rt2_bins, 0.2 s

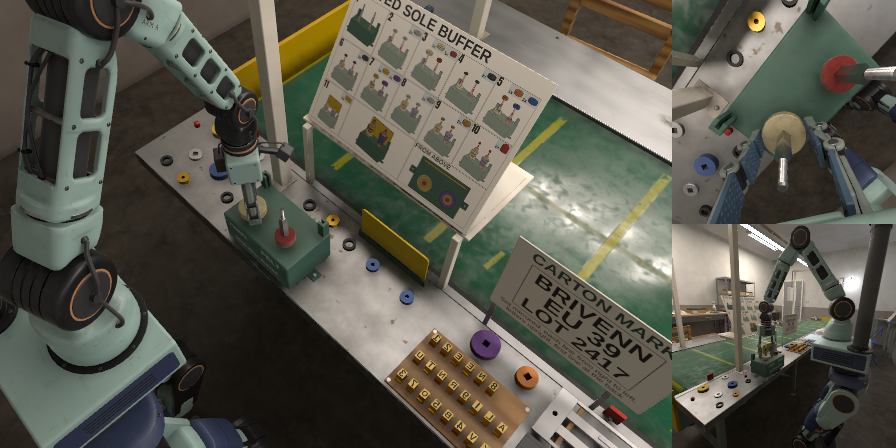R 400 110 123, 1 0 -100, -55 -83 -1, 56. Base. Camera 36 -508 1060, 40 41 -82, 72 -70 0

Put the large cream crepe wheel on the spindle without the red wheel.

0 128 128 128 128 128 128 125 128 128 128
